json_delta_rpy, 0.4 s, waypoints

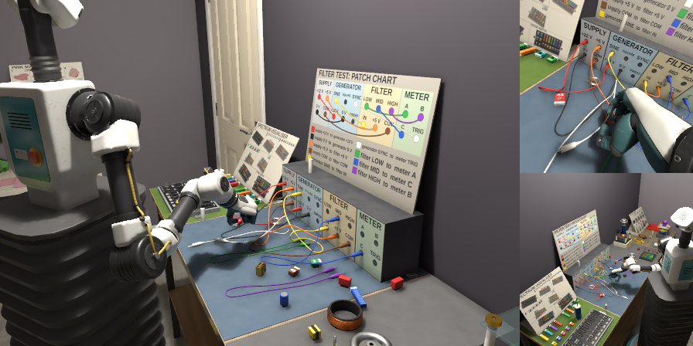R 363 -295 81, 22 27 -94, 82 -57 3, 11, tips 18 29 107, 18 66 108, 6 44 74, -10 40 66, -21 39 59. Base. Camera -617 -922 637, 83 47 -32, 48 -88 -3

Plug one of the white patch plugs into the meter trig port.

{"arm": {"position": {"x": -17.6, "y": 28.3, "z": -32.1}, "rotation": {"roll": -1.2, "pitch": 2.5, "yaw": 20.3}, "grip": 0.10, "thumb": {"thumb_x": 0.1, "thumb_y": 0.0, "thumb_z": 0.0}, "index": {"index_x": 0.0, "index_y": -0.3, "index_z": -0.1}, "middle": {"middle_x": -0.1, "middle_y": 0.2, "middle_z": 0.2}, "ring": {"ring_x": 0.0, "ring_y": 0.1, "ring_z": 0.0}, "little": {"little_x": 0.3, "little_y": -0.1, "little_z": 0.1}}, "base": {"forward": 0.1, "left": 0.2, "turn_left": 0.0}}
